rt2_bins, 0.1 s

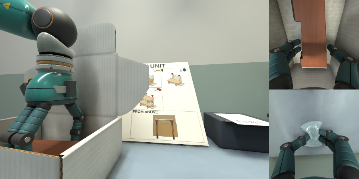R 648 -464 16, 0 2 -100, 6 100 2, 20, tips 0 -18 143, 12 19 145, -12 19 145. L 366 202 37, 0 0 -100, 100 -10 0, 73, tips 0 45 145, 12 -44 146, -12 -44 146. Base. Camera 182 15 151, 99 17 1, 17 -99 0

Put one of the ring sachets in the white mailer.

0 128 128 128 128 128 128 250 128 128 128 128 128 128 128 128 128 128 128 128 128 128 128 107 128 128 128 128 128 128 128 128 128 128 128 128
